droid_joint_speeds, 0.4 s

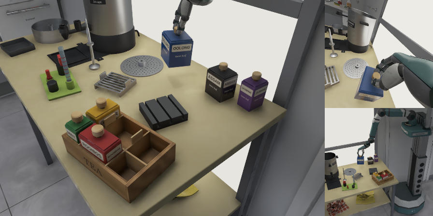R joints 7 76 89 -26 29, 662 -45 180, 17 27 -95, 87 -50 1, 17, tips 16 31 124, 24 63 125, 6 62 125. Torso joints 935. Camera 37 368 473, 68 -39 -62, -50 -87 -1

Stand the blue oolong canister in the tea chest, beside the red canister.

[-0.30, -0.25, 0.58, -0.33, -0.02, 0.98, 0.000, 0.000, 0.000, 0.000, 0.000, 0.000, 0.000, 0.000, 0.000, 0.000]
